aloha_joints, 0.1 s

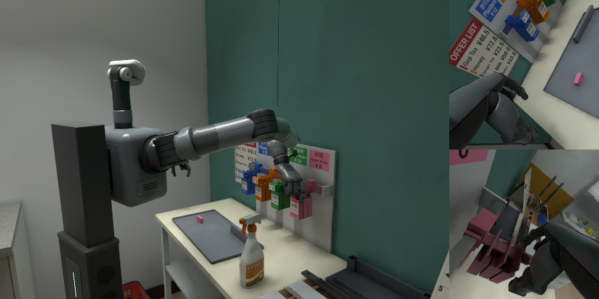R joints 93 76 -104 82 -96 100 -41, 528 -409 251, 1 -1 -100, -47 -88 0, 42, tips 17 6 124, 27 85 125, 6 44 67, -13 42 60. L joints 14 77 -19 124 70 -55 -5, 542 278 230, 13 12 -98, -70 71 0, 37, tips 16 -9 124, 27 -82 125, 6 -44 75, -13 -40 67. Torso joints 684. Base. Camera -526 -975 667, 74 65 -18, 66 -75 -2
[0.246, 1.338, -0.329, 2.165, 1.215, -0.960, -0.086, 0.39, 0.016, -0.009, 0.124, 0.027, -0.082, 0.125, 0.006, -0.044, 0.075, -0.013, -0.040, 0.067, 1.622, 1.325, -1.811, 1.438, -1.671, 1.753, -0.712, 0.44, 0.017, 0.006, 0.124, 0.027, 0.085, 0.125, 0.006, 0.044, 0.067, -0.013, 0.042, 0.060, 0.684, 0.000, 0.000, 0.000]

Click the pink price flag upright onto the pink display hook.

[0.244, 1.340, -0.327, 2.166, 1.215, -0.959, -0.086, 0.39, 0.016, -0.010, 0.124, 0.027, -0.081, 0.125, 0.006, -0.044, 0.075, -0.013, -0.040, 0.067, 1.676, 1.376, -1.829, 1.523, -1.651, 1.788, -0.677, 0.44, 0.017, 0.006, 0.124, 0.027, 0.086, 0.125, 0.006, 0.044, 0.074, -0.013, 0.040, 0.066, 0.684, 0.000, 0.000, 0.000]
